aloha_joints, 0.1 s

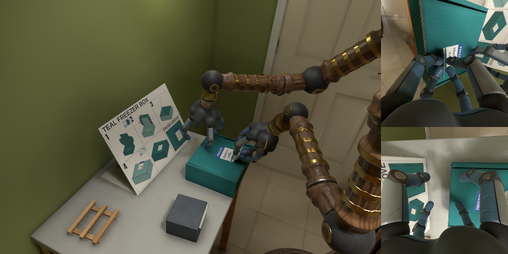R joints 14 37 -69 83 24 -95 -97, 665 34 939, 16 -8 -98, -86 48 -17, 100, tips 0 -60 179, 60 0 178, 0 60 179, -60 0 179. L joints -33 -10 -14 114 -34 -88 -73, 478 12 937, 53 19 -82, 32 86 40, 14, tips 0 19 179, 18 0 178, 1 -14 176, -19 0 178. Torso joints 579. Base. Camera 77 799 1671, 53 -62 -59, -74 -67 4
[-0.576, -0.182, -0.240, 1.996, -0.585, -1.541, -1.279, 0.07, 0.000, 0.019, 0.179, 0.018, 0.000, 0.178, 0.001, -0.014, 0.176, -0.019, 0.000, 0.178, 0.240, 0.640, -1.200, 1.443, 0.418, -1.651, -1.697, 0.51, 0.000, -0.060, 0.179, 0.060, 0.000, 0.178, 0.000, 0.060, 0.179, -0.060, 0.000, 0.179, 0.579, 0.000, 0.000, 0.000]

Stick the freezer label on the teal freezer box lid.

[-0.575, -0.180, -0.240, 1.993, -0.584, -1.540, -1.279, 0.11, 0.000, 0.020, 0.179, 0.020, 0.000, 0.179, 0.000, -0.022, 0.180, -0.020, 0.000, 0.179, 0.240, 0.639, -1.205, 1.441, 0.410, -1.649, -1.696, 0.52, 0.000, -0.061, 0.179, 0.059, 0.000, 0.179, 0.002, 0.061, 0.179, -0.060, 0.000, 0.179, 0.578, 0.000, 0.000, 0.000]
